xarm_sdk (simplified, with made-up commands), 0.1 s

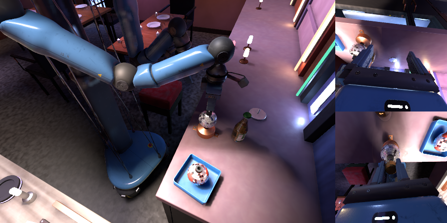R 570 126 191, 1 1 -100, 38 -92 0, 29. L 407 263 183, 39 5 -92, -14 99 0, 94. Base. Camera 733 -319 659, -44 50 -74, 79 61 -5
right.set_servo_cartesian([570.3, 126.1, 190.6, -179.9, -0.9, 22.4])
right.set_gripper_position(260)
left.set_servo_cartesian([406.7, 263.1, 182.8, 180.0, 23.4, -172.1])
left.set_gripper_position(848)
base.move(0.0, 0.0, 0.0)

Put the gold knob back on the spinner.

right.set_servo_cartesian([570.6, 128.9, 176.0, -179.8, 0.1, 22.7])
right.set_gripper_position(0)
left.set_servo_cartesian([406.2, 262.6, 183.5, 180.0, 23.4, -171.8])
base.move(-0.1, -0.1, 0.0)
